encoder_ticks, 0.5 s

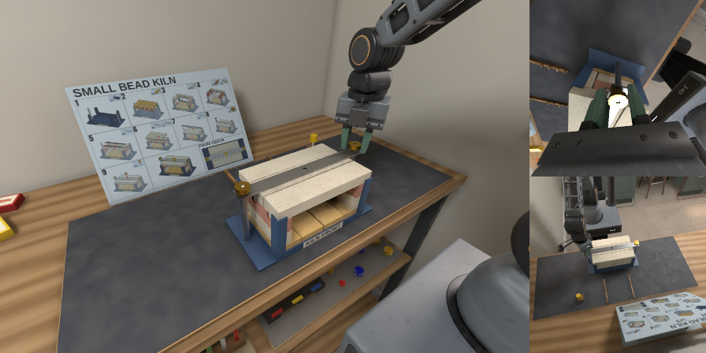R joints 10 7 121 0 52 50, 415 -65 162, 0 0 -100, -87 -49 0, 31. Torso joints 518. Base. Camera 109 361 410, 70 -43 -57, -53 -85 -1
2166,2128,3425,2047,2641,2620,31,518,0,0,2048

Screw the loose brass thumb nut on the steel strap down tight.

2150,2114,3446,2047,2633,2629,31,518,0,0,2048
